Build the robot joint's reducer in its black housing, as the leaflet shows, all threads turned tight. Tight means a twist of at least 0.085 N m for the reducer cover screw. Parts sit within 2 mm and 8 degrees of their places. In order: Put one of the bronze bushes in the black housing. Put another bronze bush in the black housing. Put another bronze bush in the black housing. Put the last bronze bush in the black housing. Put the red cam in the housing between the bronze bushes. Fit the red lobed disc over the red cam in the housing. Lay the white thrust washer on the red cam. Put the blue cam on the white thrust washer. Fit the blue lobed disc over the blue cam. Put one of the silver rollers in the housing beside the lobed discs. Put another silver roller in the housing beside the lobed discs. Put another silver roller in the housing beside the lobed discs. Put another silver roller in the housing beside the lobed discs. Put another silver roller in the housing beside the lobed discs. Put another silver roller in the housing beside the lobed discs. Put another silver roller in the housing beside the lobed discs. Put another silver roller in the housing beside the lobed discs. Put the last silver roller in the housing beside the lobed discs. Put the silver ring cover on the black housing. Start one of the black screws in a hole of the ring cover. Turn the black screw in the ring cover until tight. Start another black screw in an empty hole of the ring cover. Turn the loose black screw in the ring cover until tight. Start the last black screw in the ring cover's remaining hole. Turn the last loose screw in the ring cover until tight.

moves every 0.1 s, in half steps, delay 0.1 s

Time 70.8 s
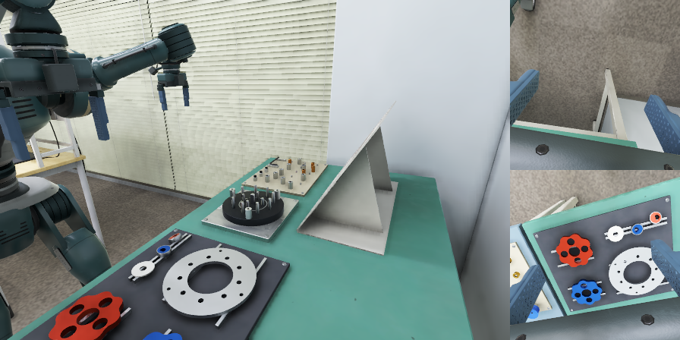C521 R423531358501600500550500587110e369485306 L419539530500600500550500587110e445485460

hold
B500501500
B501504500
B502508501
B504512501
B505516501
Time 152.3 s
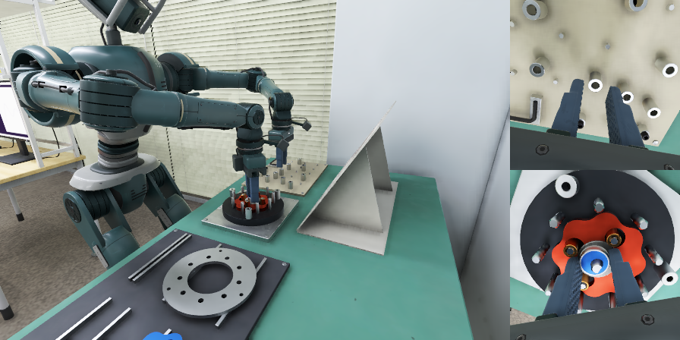C521 R494585417502600501528500404034e438515367 L519585479500600500453500412024e500515550

hold
R500490500
R500470500
R495458481500498500504
R483460446500496500500e468468460
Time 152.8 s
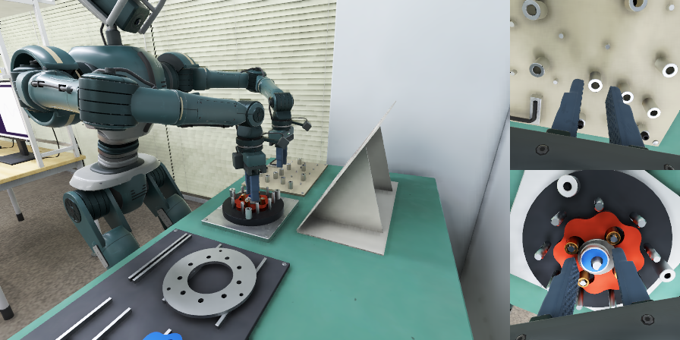C521 R495583417502600501528500404036e438514367 L520585479500600500453500412024e500515550

R472474414500492500512
R467488399500488500500
R465500395500486502508
R466500391500486502500
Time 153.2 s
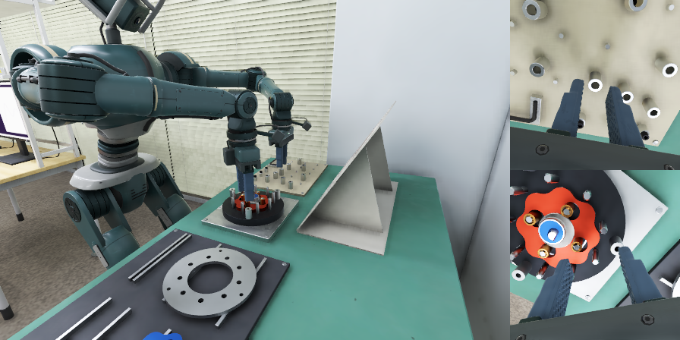C521 R490577402502600501534500406048e429509357 L519585479500600500453500412024e500515550

R466500393500486500509
R466500393500486500500
R466500393500486500509
R466500393500486502500
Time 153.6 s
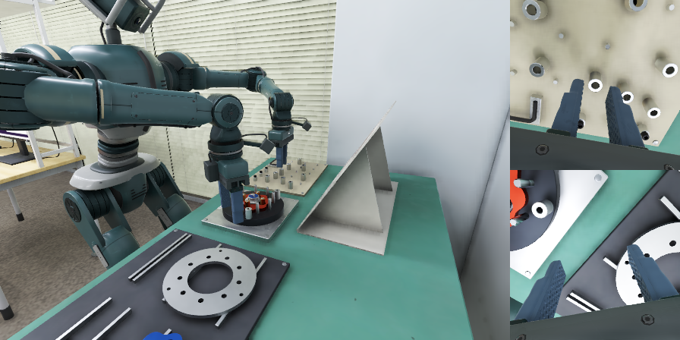C521 R483577379502600500543500410065e415509347 L519585479500600500453500412024e500515550

R466500393500486502508
R466500393500486500500
R466500391498486500509e450496481
R466500391498486500500e458496485
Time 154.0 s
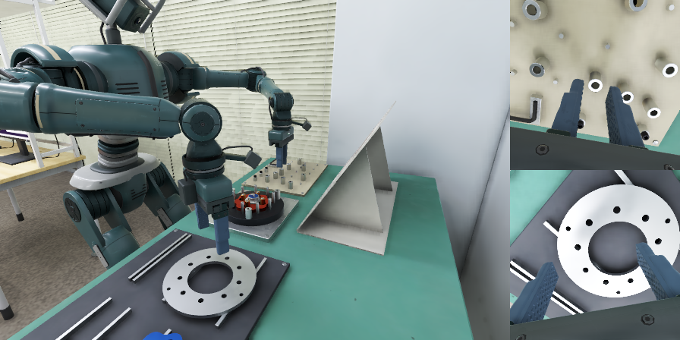C521 R476577359501600501551500414082e402510341 L520585479500600500453500412024e500515550

R468500393498486500509e463498490
R466500393500486500500e469502491
R466500393500486500508e477502494
R466500393498486500500e485502495
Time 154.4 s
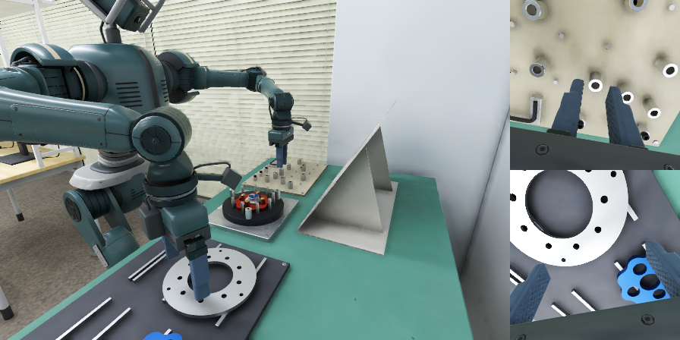C521 R468577334501600500561500420099e394509339 L520585479500600500453500412024e500515550

R470506401498488500500
R476520419498492500500
R483530444
R491532470
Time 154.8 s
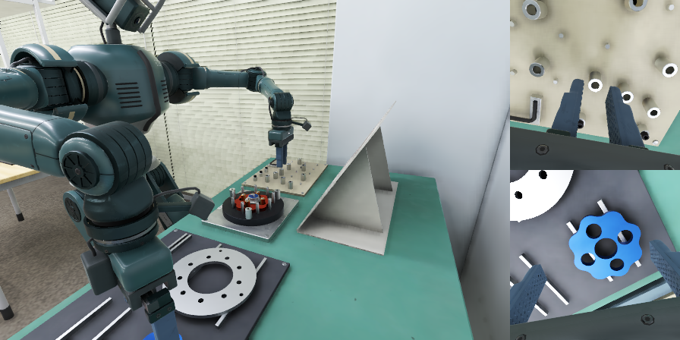C521 R462579313501600500567500426107e392511338 L519585479500600500453500412024e500515550

R498522489
hold
R500502500
hold
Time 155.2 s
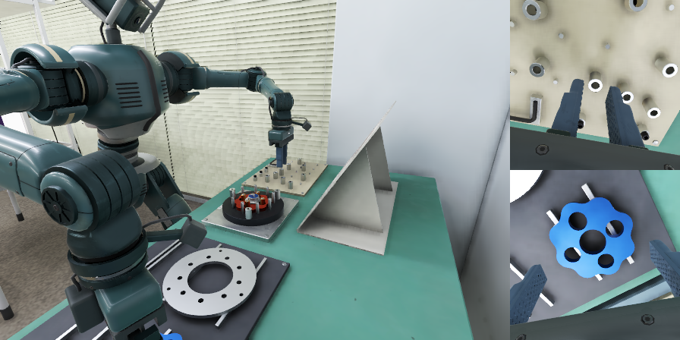C521 R461583309500600500567499426107e392513338 L520585479500600500453500412024e500515550

hold
R498522500500500502500
R496542497
R496546497500498502500
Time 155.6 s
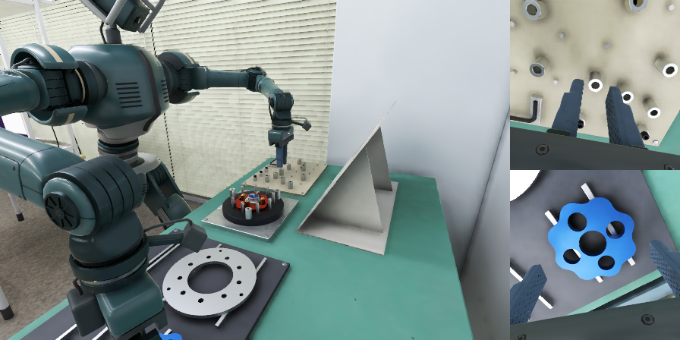C521 R460586309500600499567500426107e393513338 L519585479500600500453500412024e500515550

R498532498
R500516500
R502506500
hold
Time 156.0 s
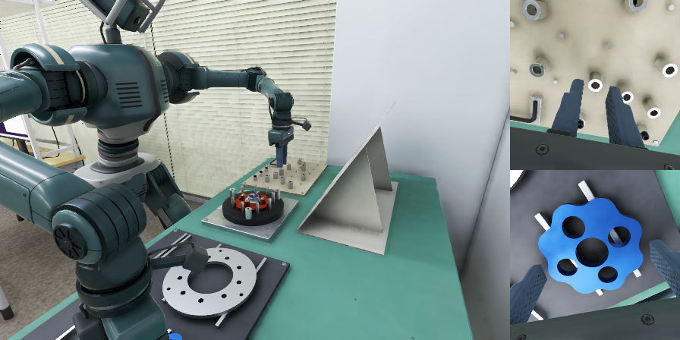C521 R460592309499600499568500427107e394516339 L519585479500600500453500412024e500515550

hold
R500500500500500500475
hold
hold
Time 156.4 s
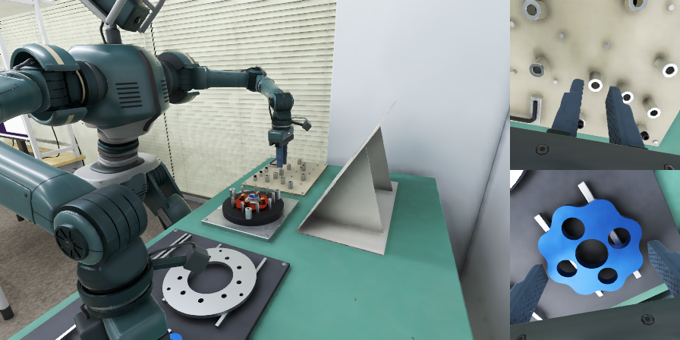C521 R460592309499600499568500427099e394516339 L519585479500600500453500412024e500515550

hold
hold
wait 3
R500478502
R499454504
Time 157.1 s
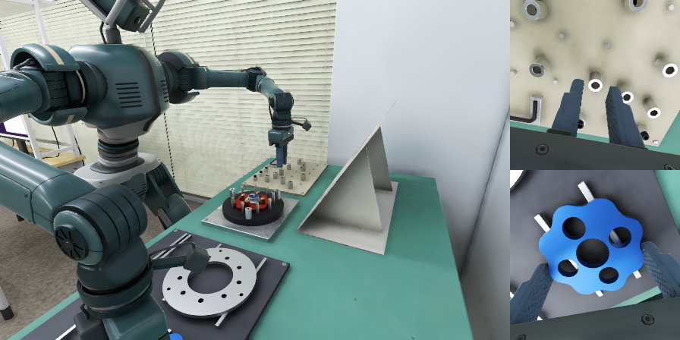C521 R460592309499600499568500427092e394516339 L519585479500600500453500412024e500515550

R506432521
R513428545
R524448575
R528478596
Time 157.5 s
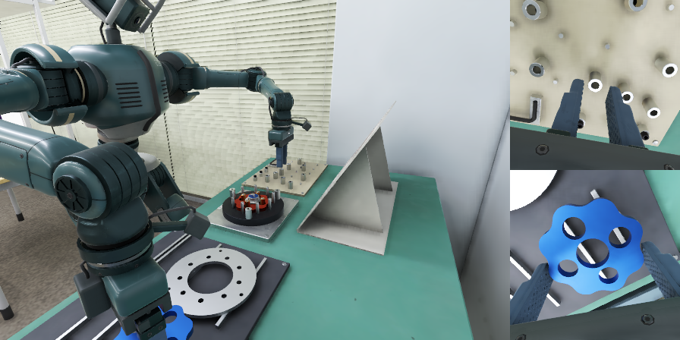C521 R461582312500600499568499427092e391511338 L519585479500600500453500412024e500515550

R532496607e516490503
R534498609e525490506 Le500504498
R534500609
R532502607
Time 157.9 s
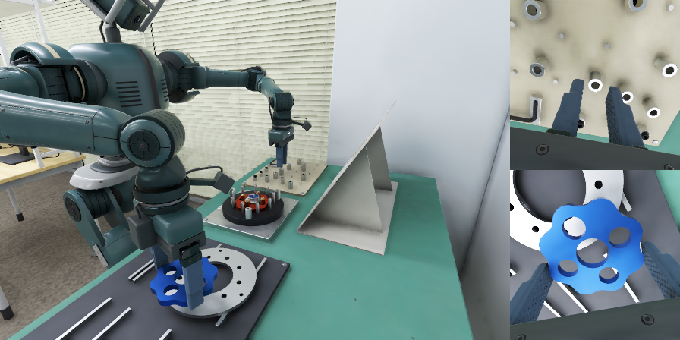C521 R467577332500600498568499426092e394509339 L520585479500600500453500412024e500514550

R532498607
R532500609
R534500607
R534500607
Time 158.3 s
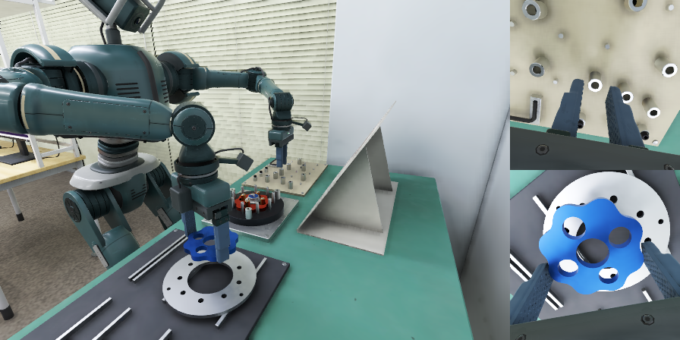C521 R475577357500600499568499426092e402509341 L519585479500600500453500412024e500515550

R534498609e564498529
R532498607e565496534
R532500607e567498538
R532500607e565502544
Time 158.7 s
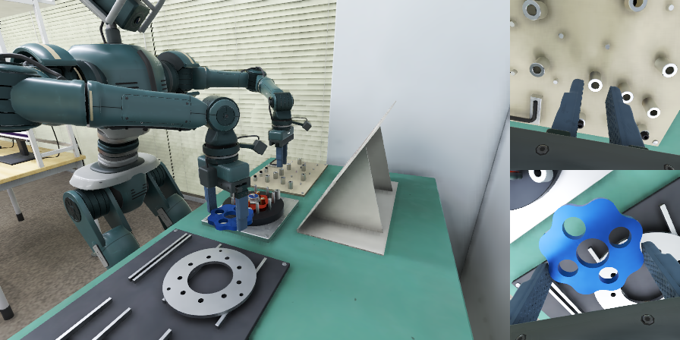C521 R482577380500600499568499426092e415509347 L520585479500600500453500412024e500515550

R534500607e568502550
R533498605
R528500594
R525500579
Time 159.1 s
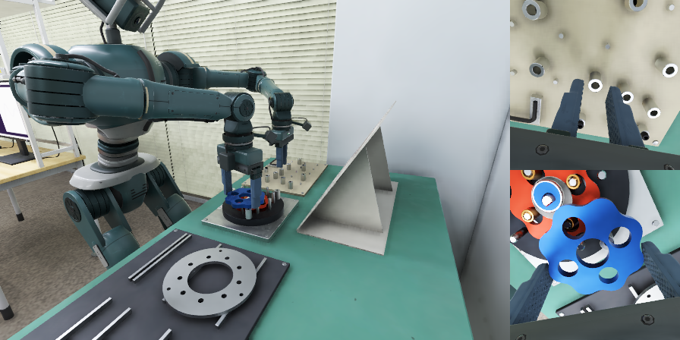C521 R488578400500600499568500426092e430509358 L520585479500600500453500412024e500515550

R517506554
R511512532
R504510513
hold
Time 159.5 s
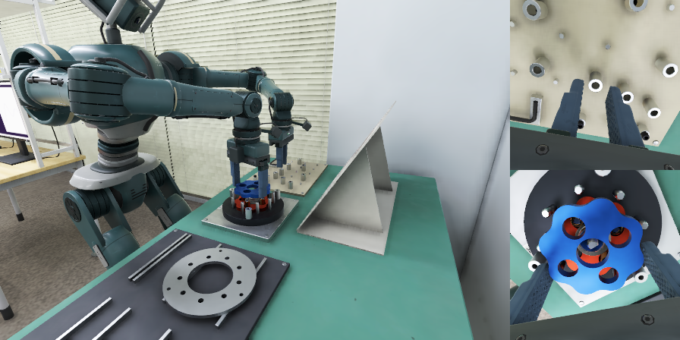C521 R492579415500600500568500426092e437511365 L520585479500600500453500412024e500515550

hold
R500500500500502500500
R500504500
R500508498
R500510498
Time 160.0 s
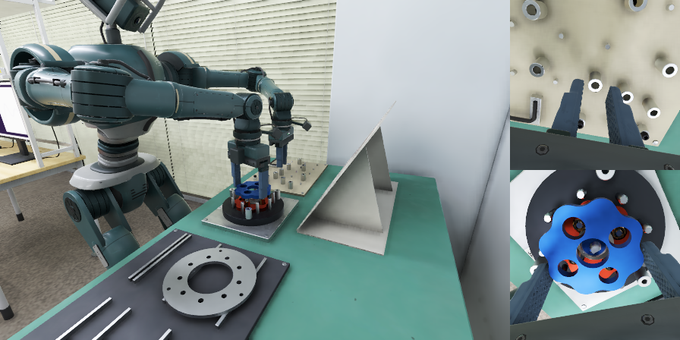C521 R493580415500600500567500426092e437511366 L520585479500600500453500412024e500515550

R500512500
R500512500
R500510500
R500510500
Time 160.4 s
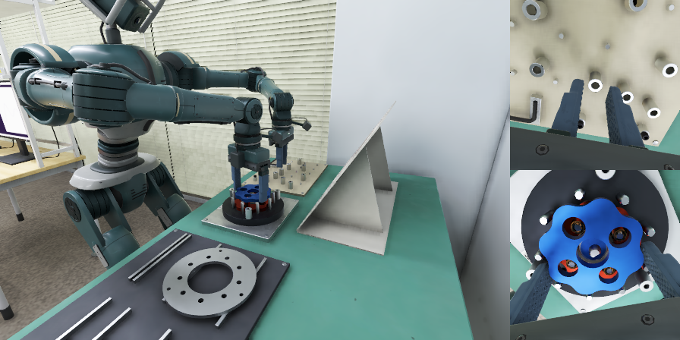C521 R493582415500600500567500426092e437513366 L520585479500600500453500412024e500515550

R500510500
R500510500
R500508500
R500508500
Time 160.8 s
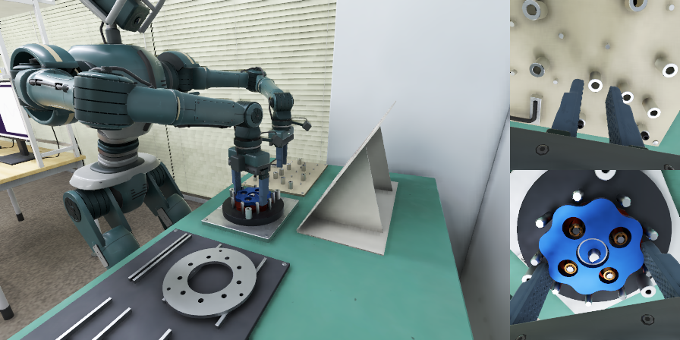C521 R493584415500600500567500426092e437514366 L520585479500600500453500412024e500515550

hold
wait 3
R498500500
hold
hold
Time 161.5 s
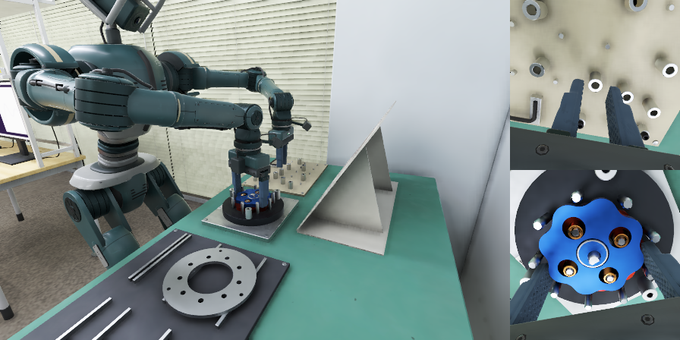C521 R493585415500600500567500426092e437514366 L520585479500600500453500412024e500515550

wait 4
R498500500
hold
hold
hold
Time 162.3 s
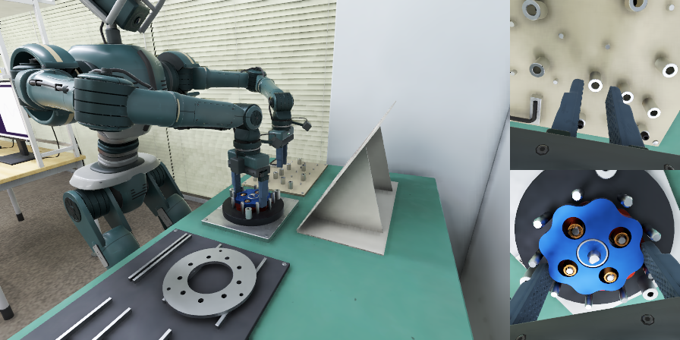C521 R492585415500600500567500426092e437514366 L520585479500600500453500412024e500515550

R500502500500500500510 L500508500
R500498500500500500507 L498518500
R500480500 L498524500
R499460496500500500497 L500520500
R496458463500498500500 L500512500
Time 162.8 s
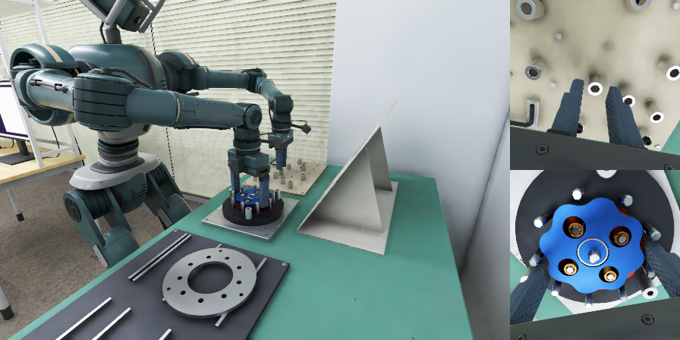C521 R492584415500600500567500426099e437514366 L519588479500600500453500412024e500516550

R494466428500498500493 L500506500500500500483
R493480401500498500500
R492494395500496500494
R491500391500496500500
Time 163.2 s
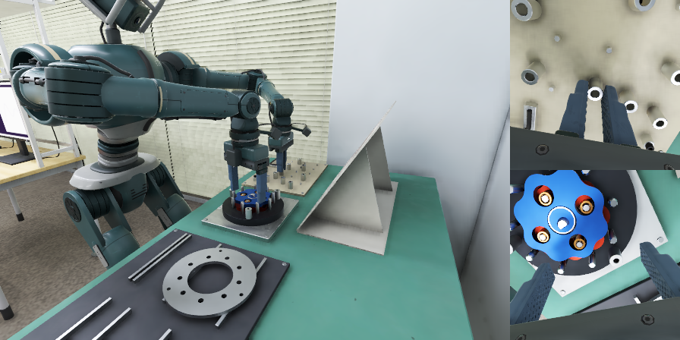C521 R491577402501600500568499427089e431510359 L519590479500600500453500412015e500517550

R491500389500496500494
R491500389500496500500
R491500389500496500494
R492500391500496500500e466494476
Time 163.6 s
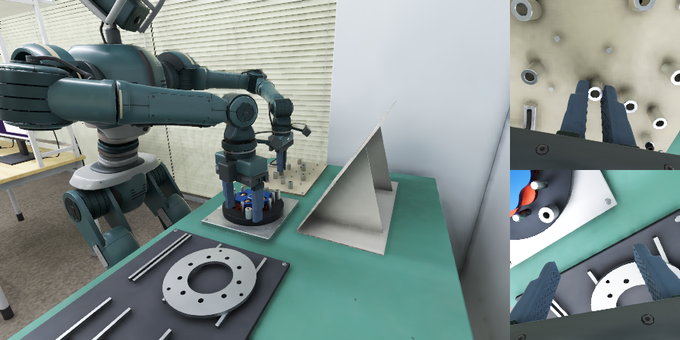C521 R490577382501600500570499429077e420510350 L519590479500600500453500412014e500517550

R492500391500496500494
R492500391500496500500
R492504393498496500500
R493516410498496500500
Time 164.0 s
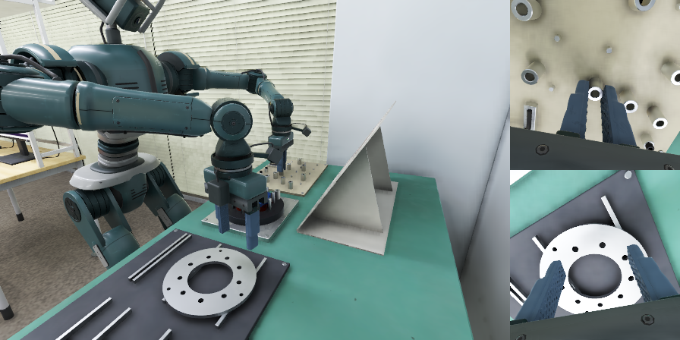C521 R488577356500600500572500431065e414510346 L519590479500600500453500412014e500517550

R494530432
R497534459
R499530482
hold
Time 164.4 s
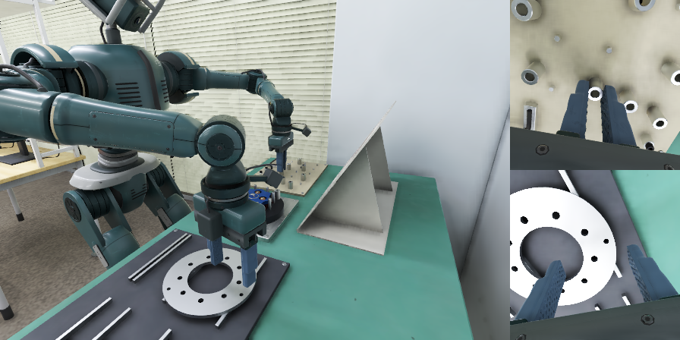C521 R486582341500600500574500432065e412513345 L519590479500600500453500412014e500517550

R500506500
hold
hold
L500478500
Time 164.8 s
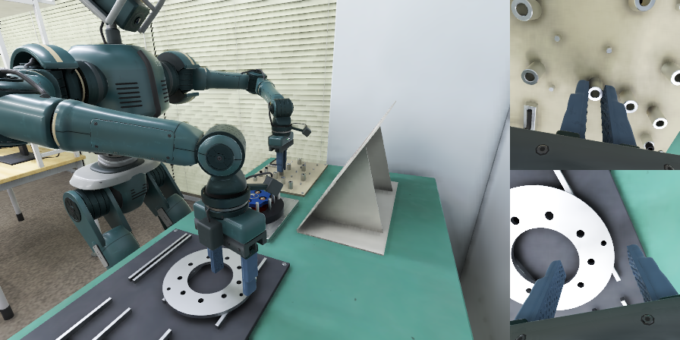C521 R486584341500600499574499432065e412514346 L519590479500600500453500412014e500517550

L498452498
L497428483
L492422462
L488442431
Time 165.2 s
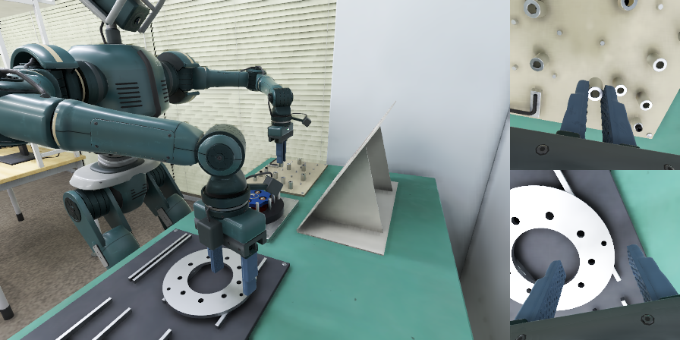C521 R486584341500600499574499432065e412514346 L519579477500600500453500412014e500514550

L482474406
L478496393
L477500386
L477500388e518496398
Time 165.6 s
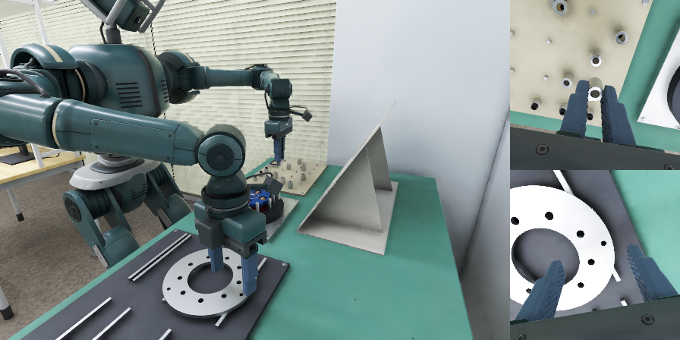C521 R486584341500600499574499432065e412514346 L515573458499600500453500412014e506513535

L476500390
L478500391
L478500391
L478500391
